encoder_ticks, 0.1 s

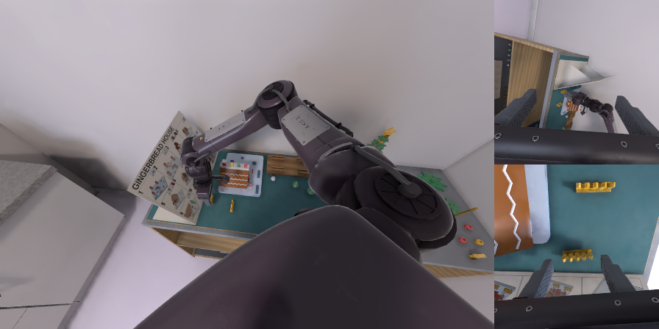R joints 86 25 -119 86 -60 -1 100, 481 -125 58, 0 0 -100, -78 62 0, 66. L joints 105 146 -87 122 -72 47 137, 262 440 365, 66 -56 -50, 45 -23 86, 110. Torso joints 863. Base. Head -38 52. Camera 113 -44 717, 48 -38 -79, -61 -79 0
3031,2329,697,3025,1369,2034,3187,66,3244,3709,1059,3439,1231,2587,3610,110,863,0,0,2048,1617,2640

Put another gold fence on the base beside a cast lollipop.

3015,2322,692,3008,1382,2028,3175,66,3245,3709,1059,3439,1231,2586,3611,110,863,0,0,2048,1617,2640
